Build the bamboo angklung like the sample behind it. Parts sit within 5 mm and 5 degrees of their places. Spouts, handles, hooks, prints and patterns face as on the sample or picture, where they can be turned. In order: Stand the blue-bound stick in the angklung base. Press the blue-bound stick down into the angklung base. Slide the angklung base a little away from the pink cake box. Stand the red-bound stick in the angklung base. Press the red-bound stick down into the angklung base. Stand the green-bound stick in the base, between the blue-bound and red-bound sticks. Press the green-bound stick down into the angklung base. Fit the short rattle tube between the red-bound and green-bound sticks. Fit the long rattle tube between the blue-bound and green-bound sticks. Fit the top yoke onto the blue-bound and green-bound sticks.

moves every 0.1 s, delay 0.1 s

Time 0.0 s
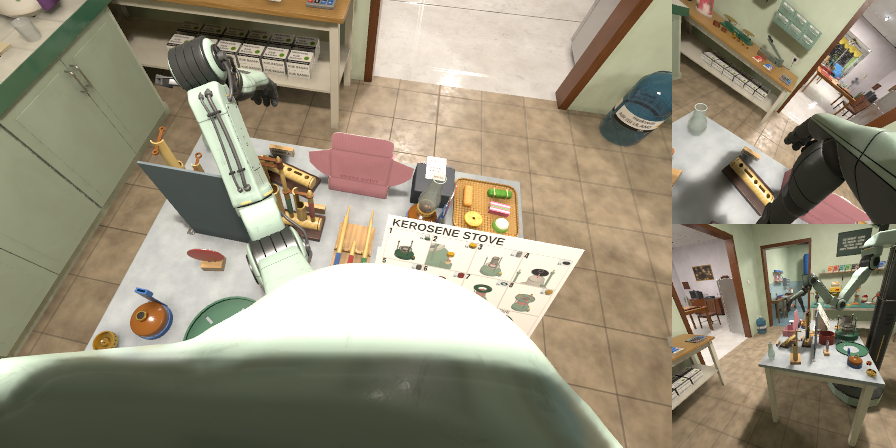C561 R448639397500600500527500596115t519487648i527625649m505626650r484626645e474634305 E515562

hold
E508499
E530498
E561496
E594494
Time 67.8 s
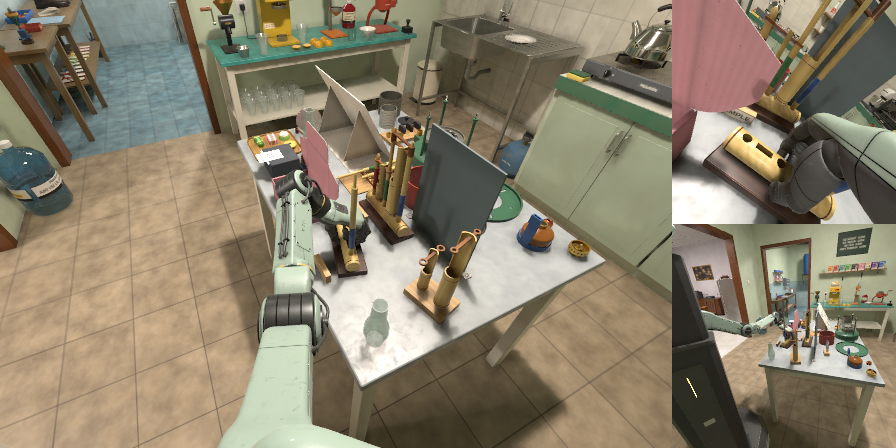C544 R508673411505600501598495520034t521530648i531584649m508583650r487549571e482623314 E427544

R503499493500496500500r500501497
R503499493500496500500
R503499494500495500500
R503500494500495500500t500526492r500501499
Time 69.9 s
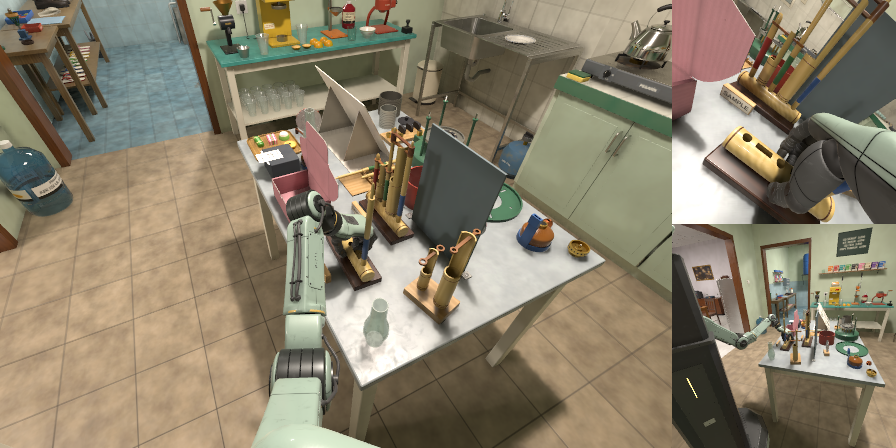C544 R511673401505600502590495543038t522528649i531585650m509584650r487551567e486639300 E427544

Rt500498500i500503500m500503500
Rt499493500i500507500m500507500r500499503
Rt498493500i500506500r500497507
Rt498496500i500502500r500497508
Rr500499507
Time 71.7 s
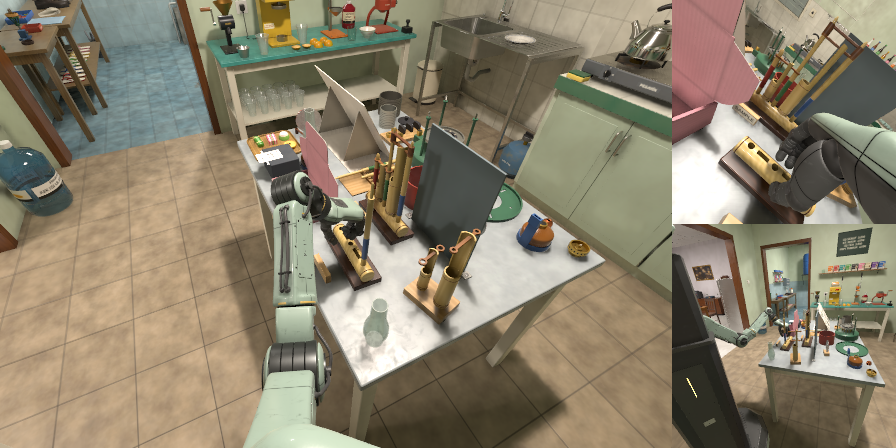C544 R499655401504600503583495555027t519533649i531578650m508580650r487548579e480637301 E427544

R453479498499486500500t500502499m500497499
R453479498499486500500t501510498i499495499m499495498r500500497
R453479498499486501500t500501500i499500500m500499500r500500501
R453479497499486501500t500502500i500498500m500498500r500500501
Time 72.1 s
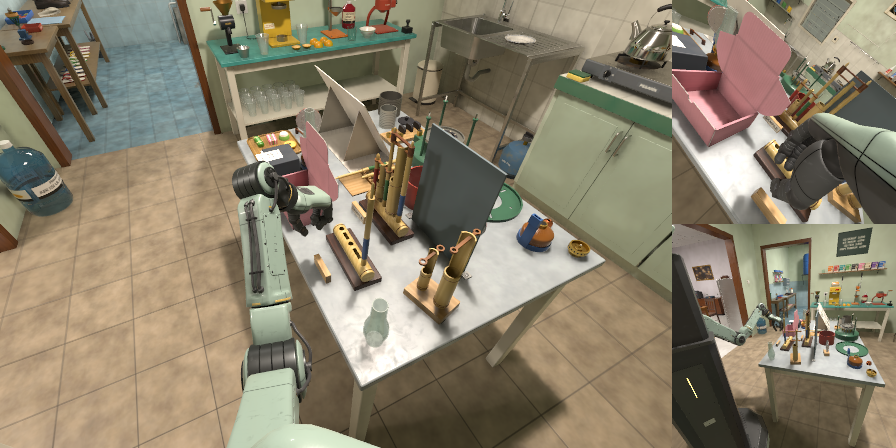C544 R478646400504600503570495572016t520539648i530574649m508574649r487548578e472635302 E427544

R452478497500486501500t499497501i501502501m500502501
R452478498500486501500
R453479498500486500500
R453479498500486500500t500499500
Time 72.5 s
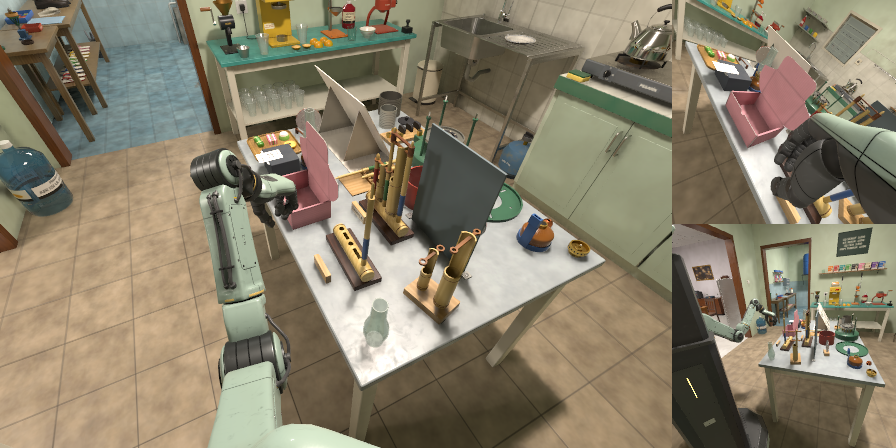C544 R457637399503600503553495585020t519537648i531576650m508576650r487548580e463631303 E427544

R453479498499486501500
R453478498499486501500
R453478498500486500500
R452478498500486500500
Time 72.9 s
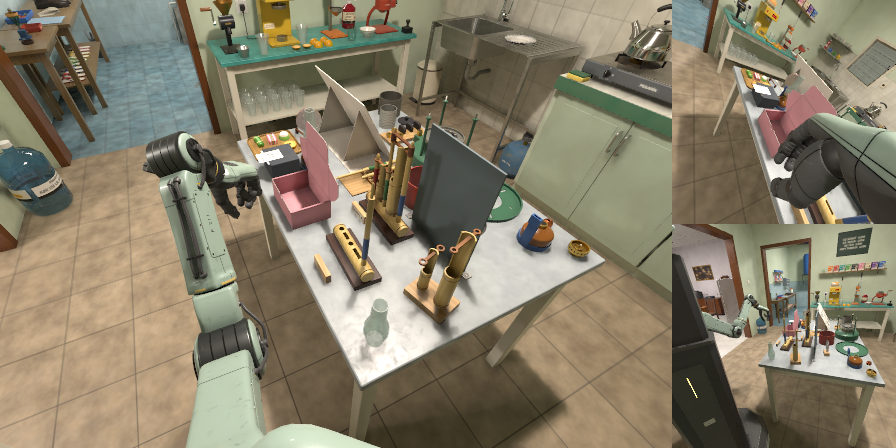C544 R435627398502600503533496594021t519536648i531576650m508576650r487548580e454625305 E427544

R452479498500486501500
R453479498500486501500
R454478497500486501500
R453478497500486501500
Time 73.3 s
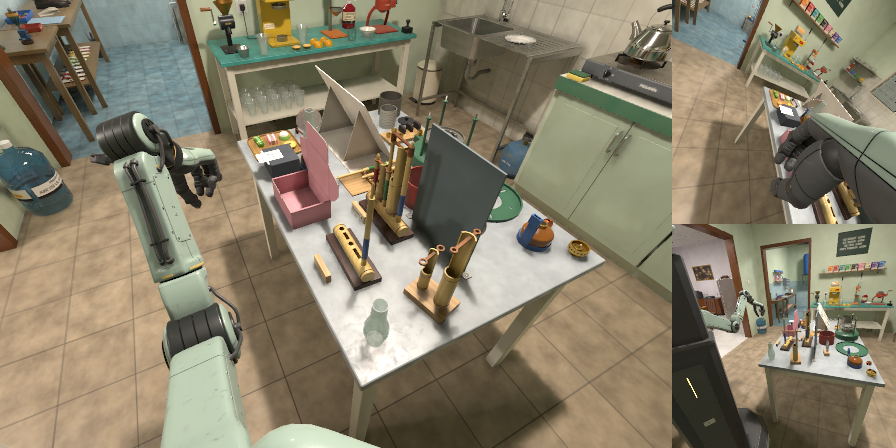C544 R414618397502600503512497599021t519536648i531576650m508576650r487548580e445616307 E427544

R453478498500486501500
R453479498500486500500
R452479498500486500500
R453478498500486501500
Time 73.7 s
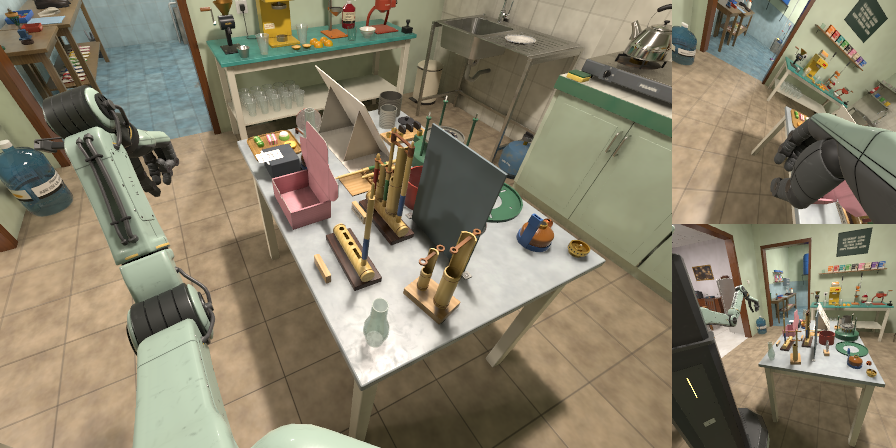C544 R393608396502600503491497600021t519536648i531576650m508576650r487548580e435604309 E427544

R453478498500485501500
R453478498500486501500
R453478498500486501500
R454479498500486501500
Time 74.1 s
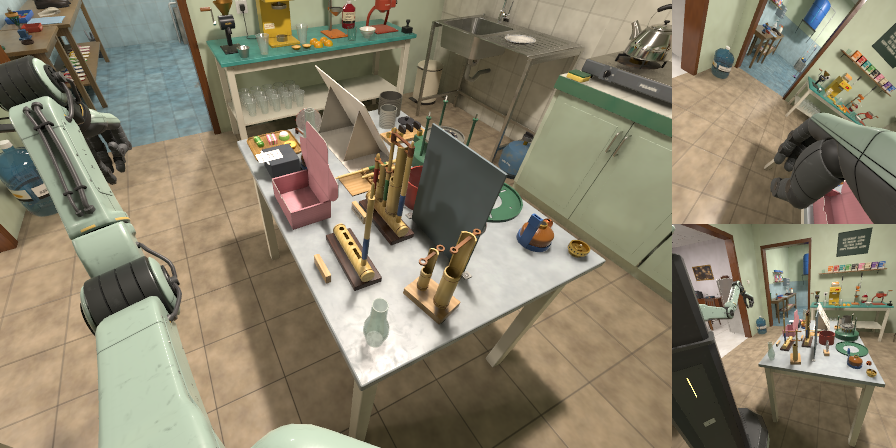C544 R372599395501600502469498595021t519536648i531576650m508576650r487548580e427588310 E427544

R458481498500488501500
R463483499501489502500
R472487499501491502500
R482490500500494501500
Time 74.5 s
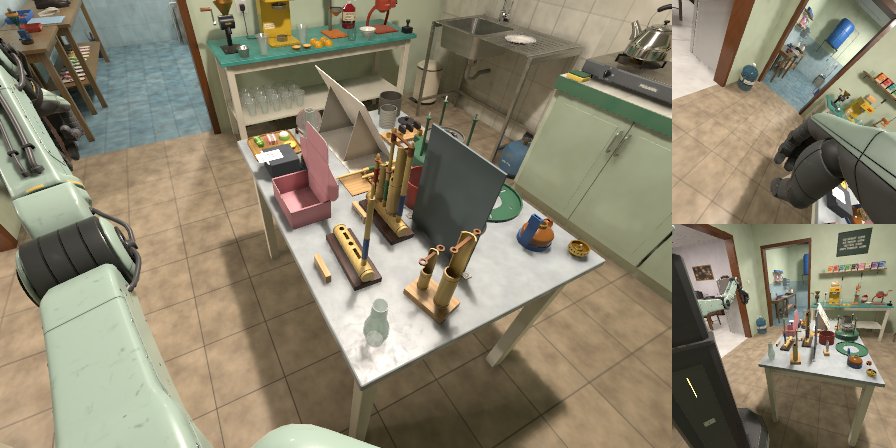C544 R355591394500600502452498588021t519536648i531576650m508576650r487548580e422570309 E427544

R490495501
hold
hold
hold
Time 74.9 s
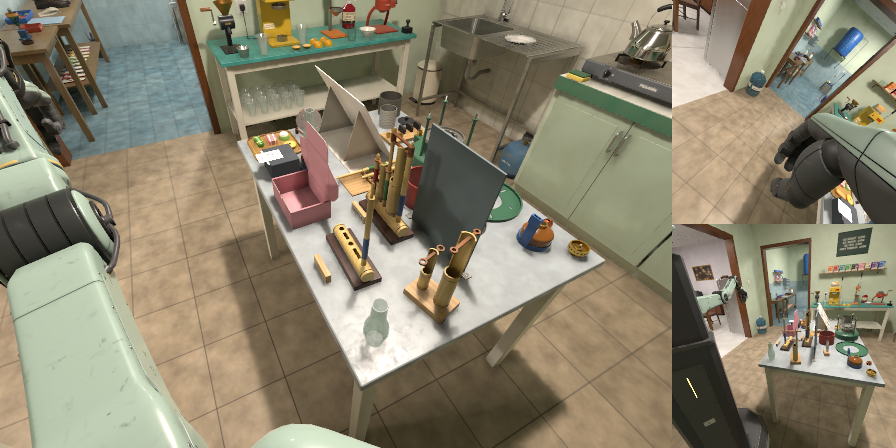C544 R351589394500600501449499586021t519536648i531576650m508576650r487548580e422565309 E427544

hold
hold
R501499501
hold
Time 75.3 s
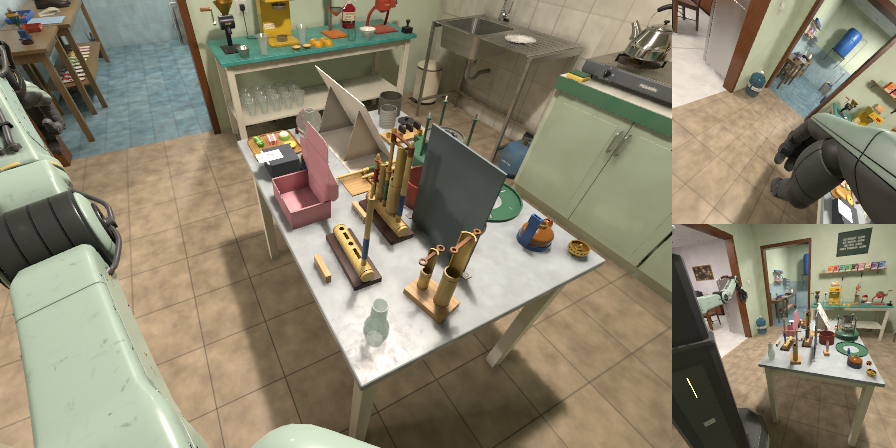C544 R351589394499600502449498586021t519536648i531576650m508576650r487548580e422565309 E427544

hold
hold
B500500502
B500500510
B500500522
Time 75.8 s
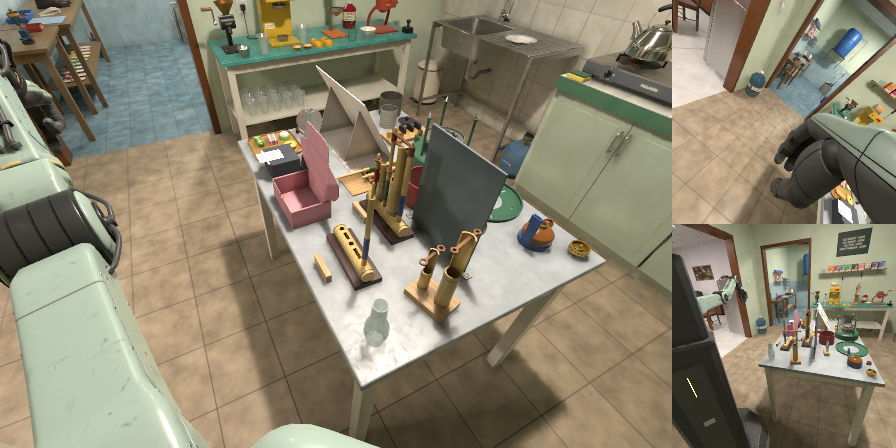C544 R351589394499600502449498586021t519536648i531576650m508576650r487548580e422565309 E427544

R498500498 B500500535
R497500497 B500500546
B500500554
B500500557
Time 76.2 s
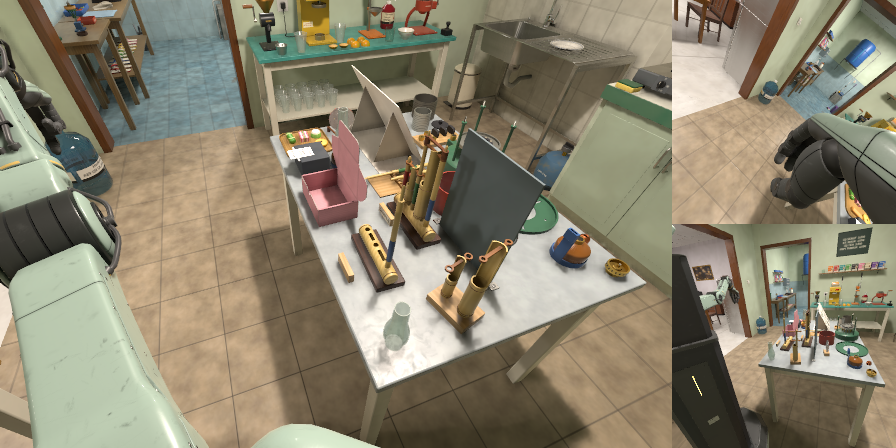C544 R351589394499600502449498586021t519536648i531576650m508576650r487548580e422565309 E427544

R500499499 B500500557
B500500554
R500500500 B500500549
B500500540
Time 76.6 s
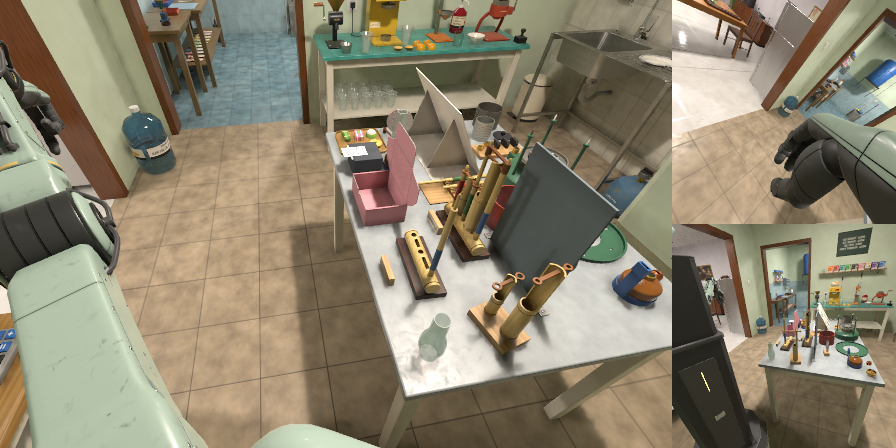C544 R350589394500600502449498586021t519536648i531576650m508576650r487548580e422565309 E427544

R501500501 B500500529
B500500516
R503499502 B497500505
B487500500
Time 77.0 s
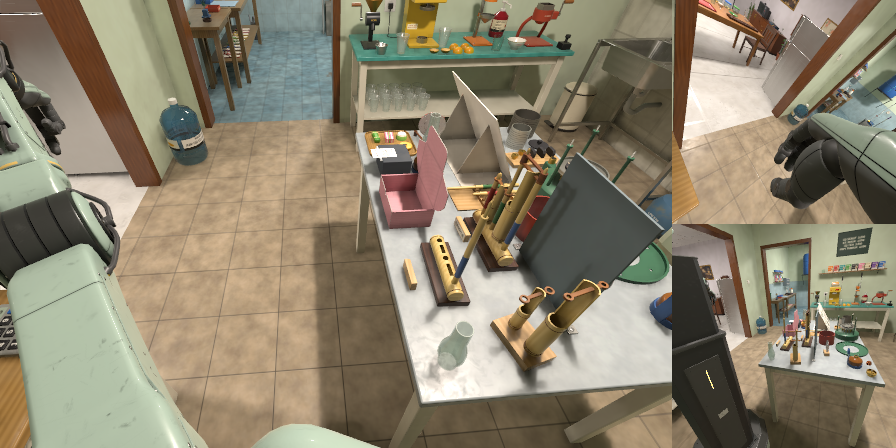C544 R351589394500600502449498586021t519536648i531576650m508576650r487548580e422565309 E427544

B473500499
B461500500
B455500500
R502498499 B454500500
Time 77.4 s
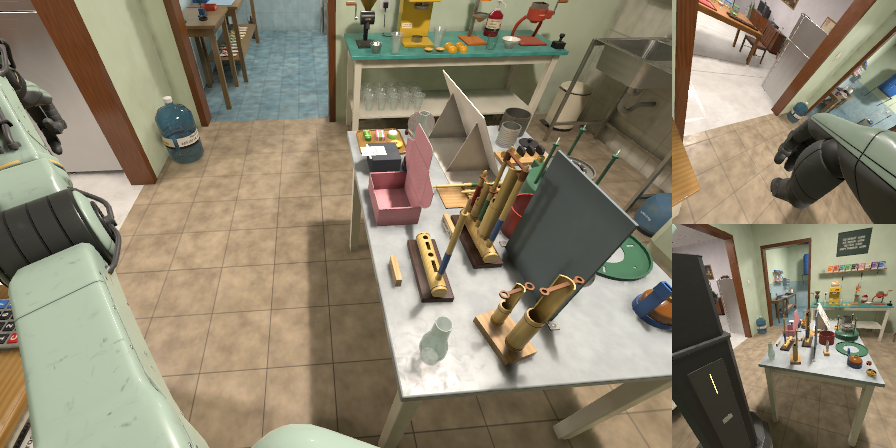C544 R351589394499600502449498586021t519536648i531576650m508576650r487548580e422565309 E427544

B458500500
B467500500
B481500500
B493500502
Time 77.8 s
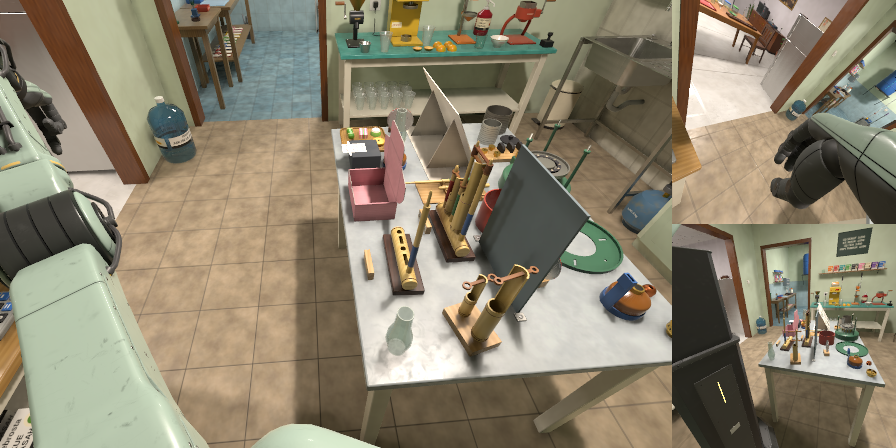C544 R351588394499600502449498586021t519536648i531576650m508576650r487548580e421565309 E427544

B494500508
B488500519
B480500530
R503494496 B473499540
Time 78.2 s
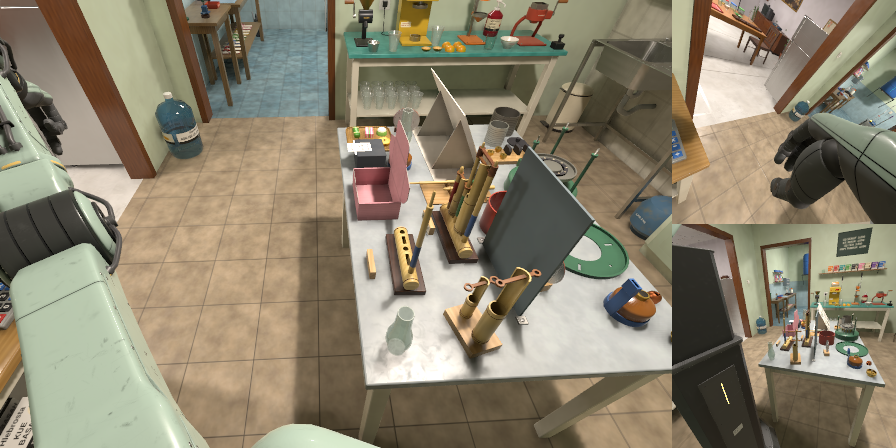C544 R351590394500600501449499586021t519536648i531576650m508576650r487548580e423565308 E427544

B467499548
B462498554
B460498558
R500500499 B458498561
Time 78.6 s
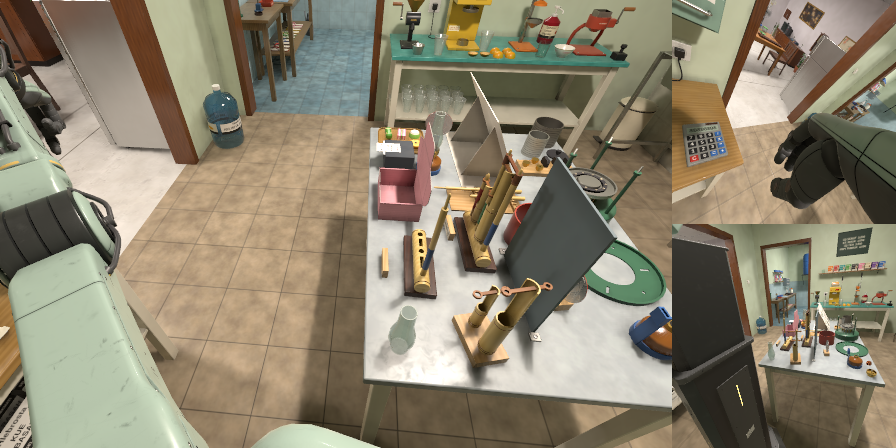C544 R351589394500600501449498586021t519536648i531576650m508576650r487548580e422565308 E427544

B457498561
B457498562
B459498559
R500500501 B463498554
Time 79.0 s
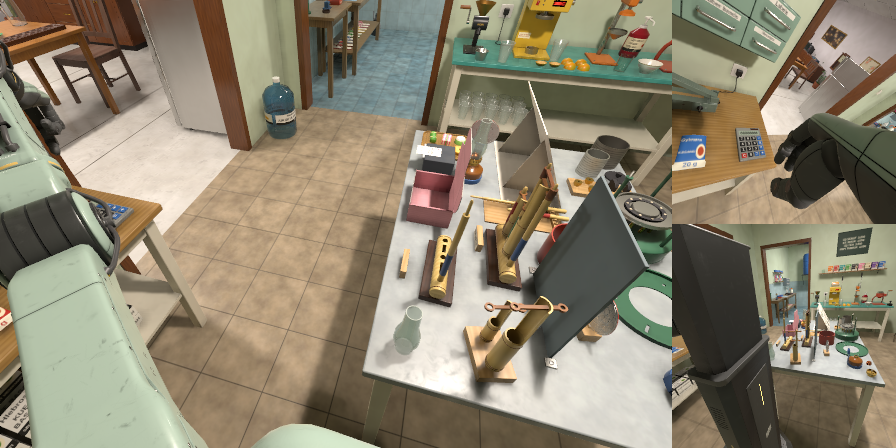C544 R350589394499600502449498586021t519536648i531576650m508576650r487548580e421565309 E427544

B467498547
R500500501 B473499539
B479499529
R501501502 B486499520
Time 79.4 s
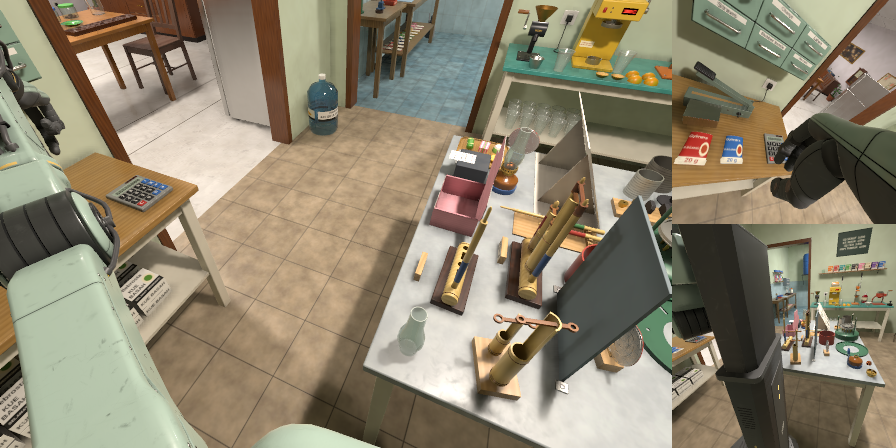C544 R350589394499600502449498586021t519536648i531576650m508576650r487548580e421565309 E427544

R500502502 B493499510
R500501502 B496499501
B491499499
B483499499
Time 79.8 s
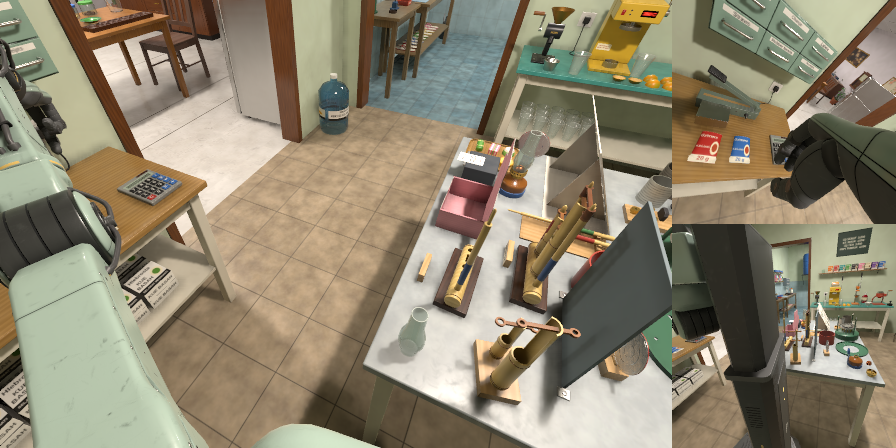C544 R351590394500600502449499586021t519536648i531576650m508576650r487548580e423565308 E427544

B474500499
B466500498
B460500499
R501500500 B454500500
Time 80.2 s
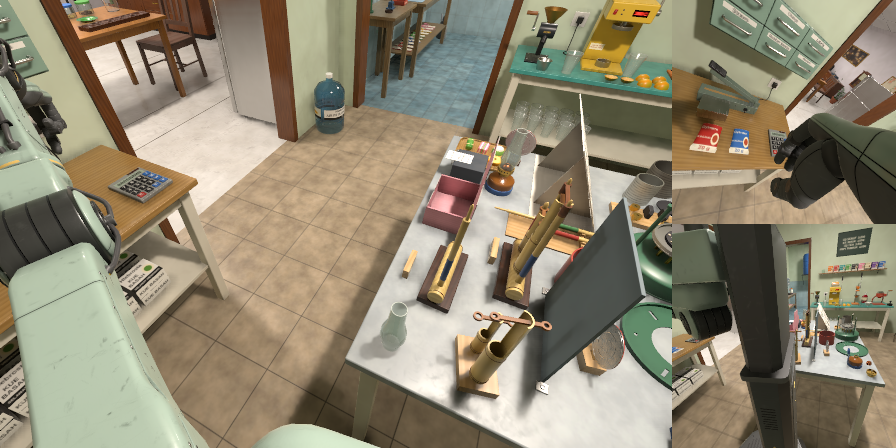C544 R351589394500600502449498586021t519536648i531576650m508576650r487548580e422565309 E427544

B449500499
B444500500
B441500500
B439500500
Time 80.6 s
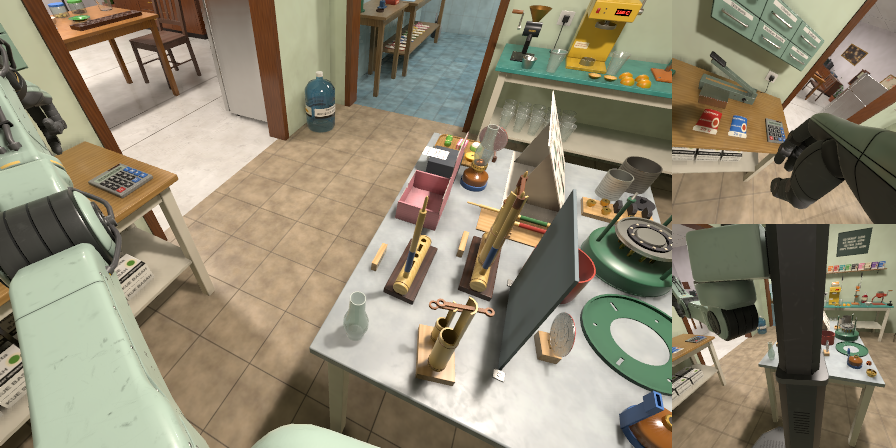C544 R351589394499600502449498586021t519536648i531576650m508576650r487548580e422565309 E427544

B439500500
B439500501
B440500501
B443500501
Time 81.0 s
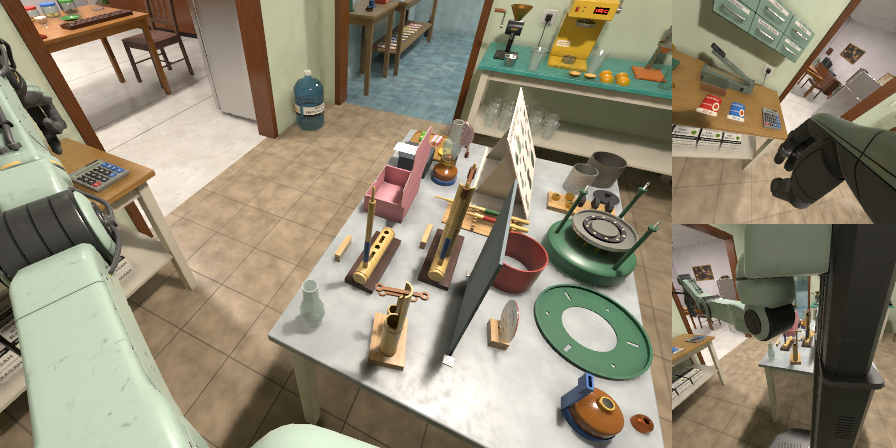C544 R351589394499600502449498586021t519536648i531576650m508576650r487548580e422565309 E427544

B447500500
B451500500
B457500500
B464500501
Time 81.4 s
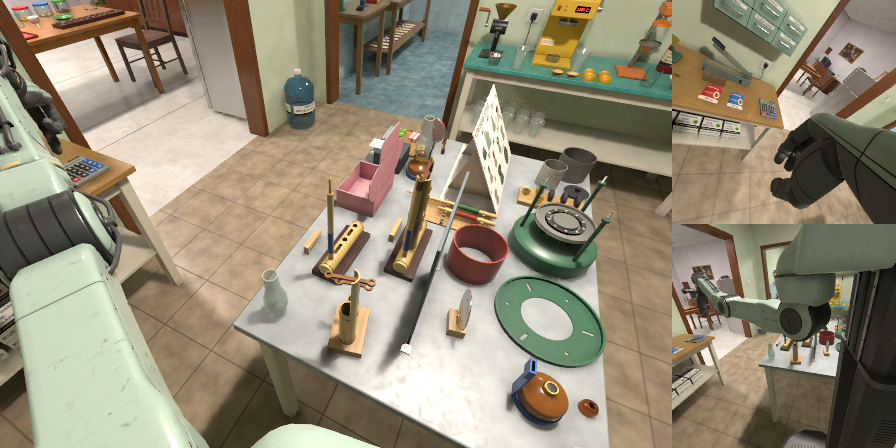C544 R351589394499600502449498586021t519536648i531576650m508576650r487548580e422565309 E427544

B471500500
B478500500
B487500500
B495500500
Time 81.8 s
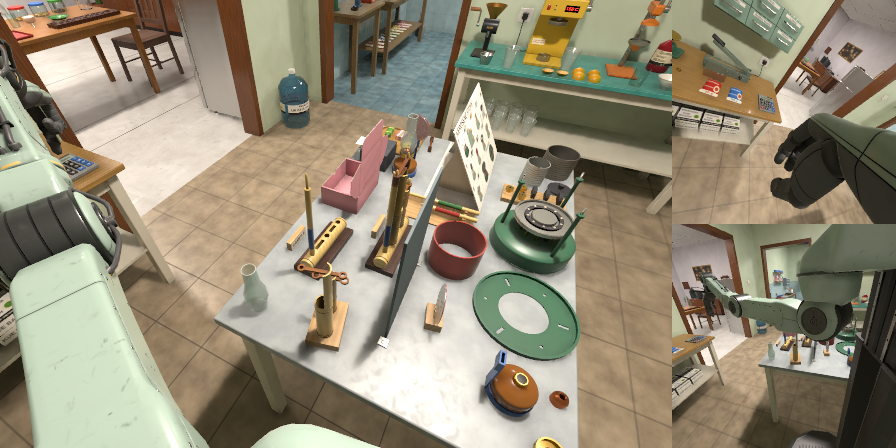C544 R351589394499600502449498586021t519536648i531576650m508576650r487548580e421565309 E427544

B499500499
B500500496
B500500491
B500500485
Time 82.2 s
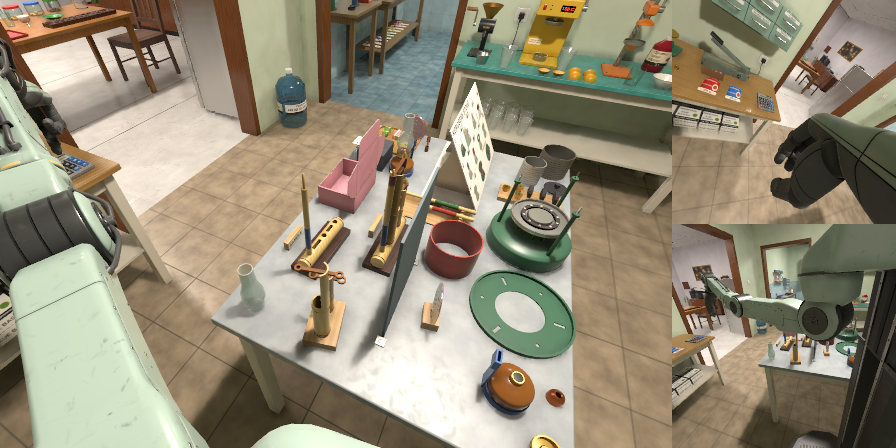C544 R351589394500600502449498586021t519536648i531576650m508576650r487548580e422565309 E427544

B500500481
B500500477
R500500501 B500500473
R501500501 B500500469
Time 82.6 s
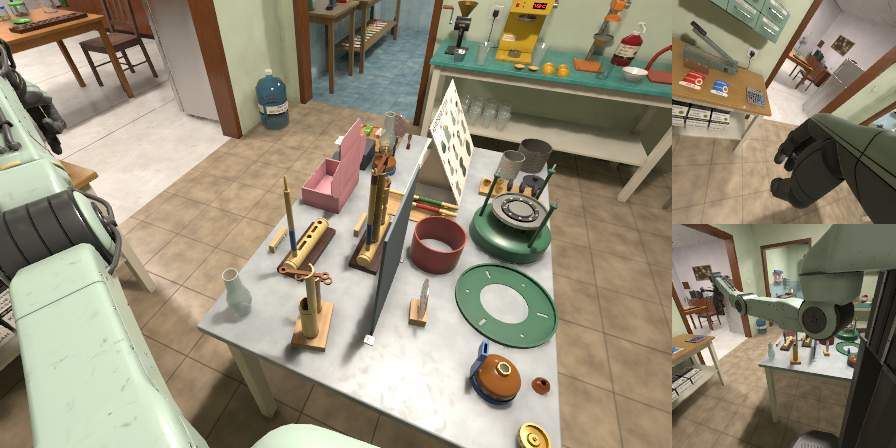C544 R351589395500600502449498586021t519536648i531576650m508576650r487548580e422565309 E427544

B500500465
B500500461
B500500458
B500500455
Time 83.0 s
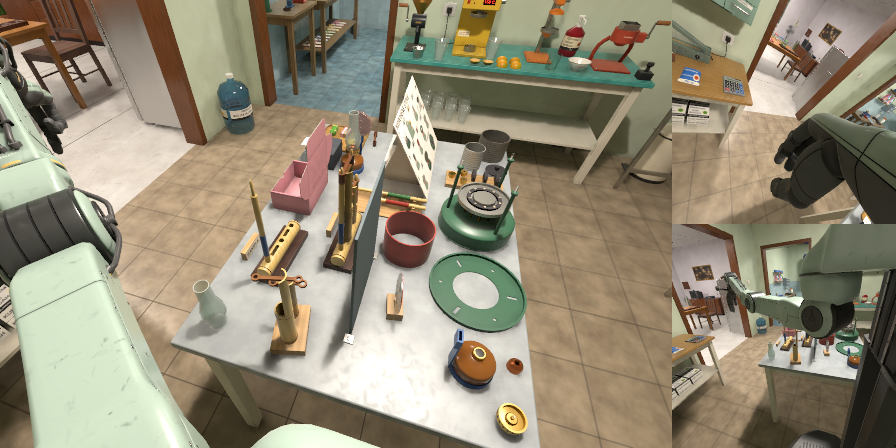C544 R351589395499600502449498586021t519536648i531576650m508576650r487548580e422565309 E427544

R501500500 B500500451
B500500448
B500500445
B500500443
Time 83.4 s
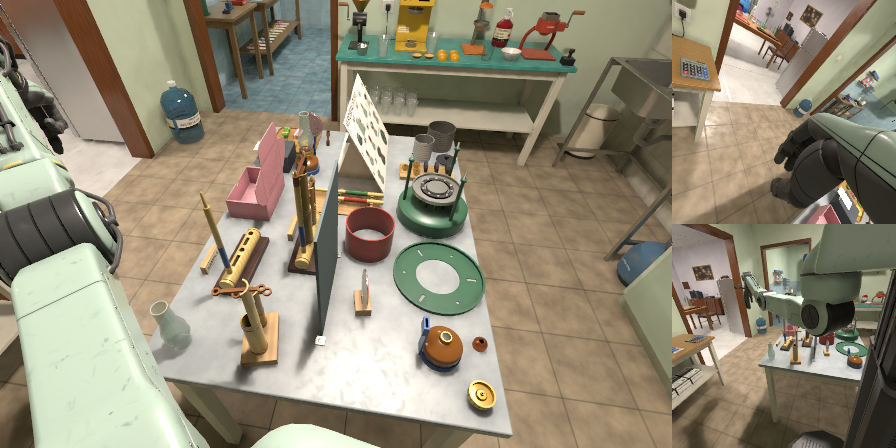C544 R351589395499600502449498586021t519536648i531576650m508576650r487548580e422565309 E427544

R500499500 B500500440
B500500438
B500500436
R501500500 B500500435
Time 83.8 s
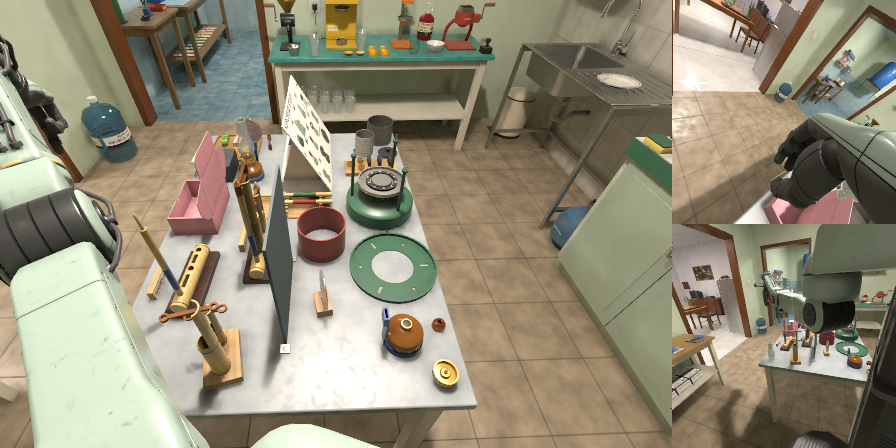C544 R351589395499600502449498586021t519536648i531576650m508576650r487548580e422564309 E427544

B500500433
B500500432
B500500430
B500500429
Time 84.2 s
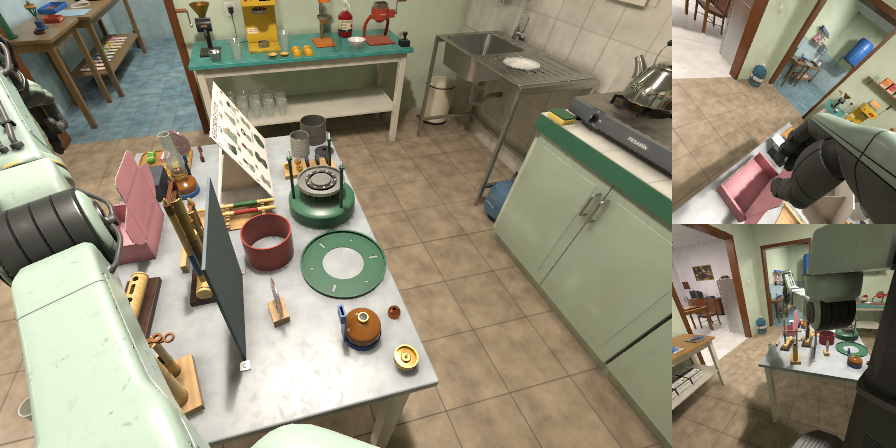C544 R352589395499600502449498586021t519536648i531576650m508576650r487548580e422565309 E427544

B500500430
B500500430
B500500429
B500500429
